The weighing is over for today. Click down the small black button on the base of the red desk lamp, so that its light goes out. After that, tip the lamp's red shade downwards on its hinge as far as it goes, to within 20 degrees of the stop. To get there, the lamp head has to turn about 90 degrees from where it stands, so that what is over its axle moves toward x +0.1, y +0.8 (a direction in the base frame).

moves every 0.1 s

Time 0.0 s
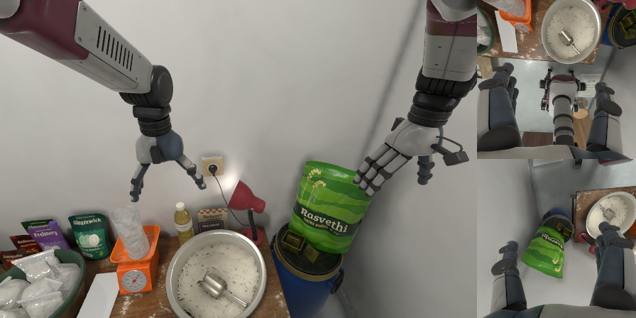C533 R589577344500600500401500486126t500425645i523574647m500574647r477574647e540483292 L460583347500600500599500514126t500576645i523426647m500426647r477426647e447484280

Rt500501500i500499500m500499500r500499500
R498502502500502502500t500509500i500491500m500491500r500491500 L495500499
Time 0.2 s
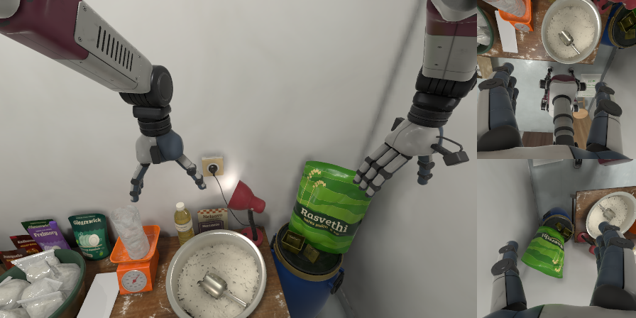C533 R589577344500600500401500486126t500425645i523573647m500573647r477573647e540483292 L459583347500600500599500514126t500576645i523426647m500426647r477426647e447484280

R495506505500505504500t500512500i500488500m500488500r500488500 L487500498
R492511509500509507500t500511500i500489500m500489500r500489500 L481500498
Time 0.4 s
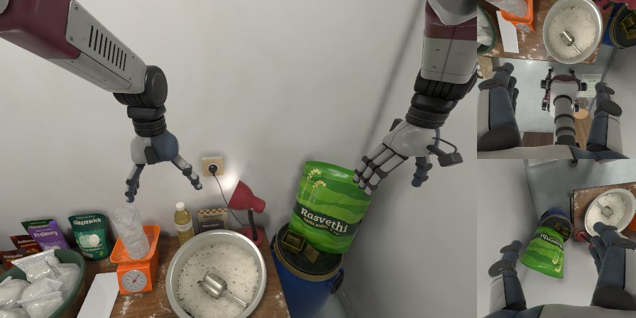C533 R588578345497600500401497490116t500432646i523566647m500566647r477566647e541484293 L457583347500600500599500514126t500576645i523426647m500426647r477426647e445484279

R488515512500512511500t500508499i500490499m500490499r500490499 L479500497
R486518514500514513500t500507499i500489499m500489499r500489499 L479500497
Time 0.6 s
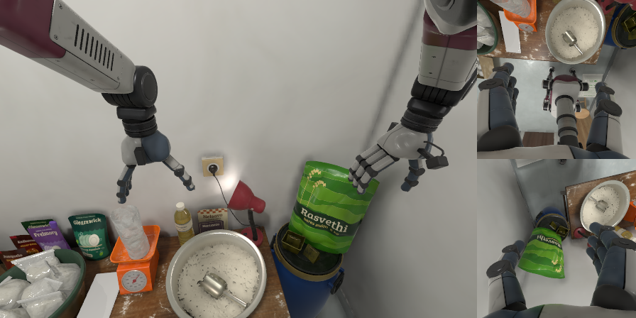C533 R584582348487599500401487501102t500438645i523558647m500558647r477558647e544485296 L452583346500600500599500514126t500576645i523426647m500426647r477426647e443483279

R486518515500514513500t500506500i500489500m500489500r500489500 L480500497
R486518514500514513500t500507500i500495500m500495500r500495500 L480500497
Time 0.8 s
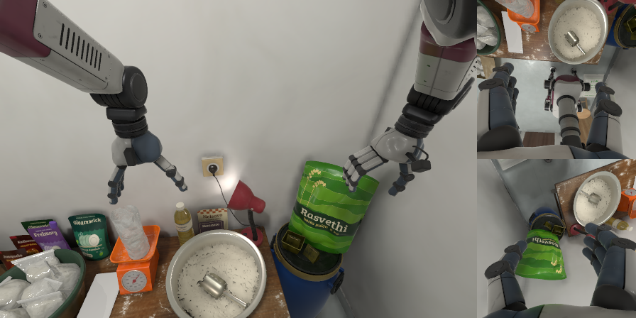C533 R581586352478598502403478511092t500441645i523551647m500551647r477551647e547488299 L447583345500600500599500514126t500576645i523426647m500426647r477426647e440483278

R486518514501515513500t500507500i500496500m500496500r500496500 L480500497
R486519514501515513500t500504500i500499500m500499500r500499500 L485500498
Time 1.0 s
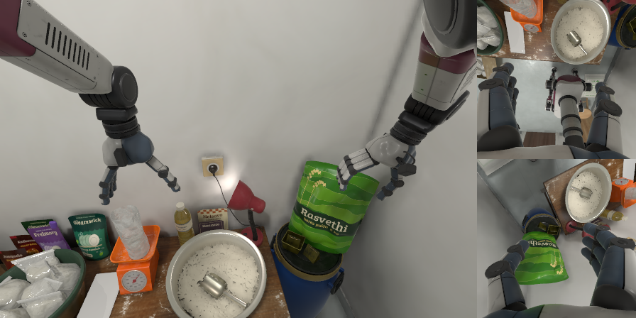C533 R578590355470595505407469522087t500445645i523550647m500550647r477550647e551490301 L443583345500600500599500514126t500576645i523426647m500426647r477426647e438482278

R486518514500514513500t500506501i500494500m500494500r500494500 L493500499
R486519514500514513500t500502499i500499500m500499500r500499500 L498500500
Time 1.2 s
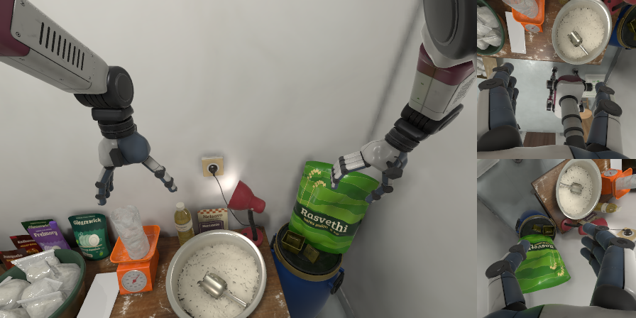C533 R575594358462592508413461531083t500447646i523548647m500548647r477548647e554492304 L442583344500600500599500514126t500576645i523426647m500426647r477426647e437482277

R486518515501515513500t500505500i500497500m500497500r500497500e521509508
R486518514501515513500t500516499i500493500m500493500r500493500
